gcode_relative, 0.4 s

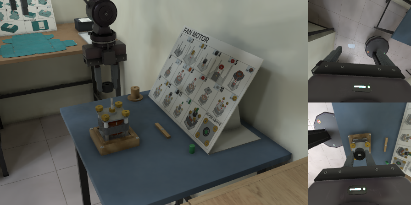R 420 -135 175, 0 0 -100, 96 -27 0, 33. L 401 424 309, 0 0 -100, 0 -100 0, 110. Base. Camera -24 -851 546, 58 67 -46, 76 -66 0

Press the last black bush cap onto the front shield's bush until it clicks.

T1 G91 G1 X-4.4 Y-21.9 Z-5.9 A0.0 B0.0 C0.0 S0.1
T2 G91 G1 X0.0 Y-0.2 Z0.0
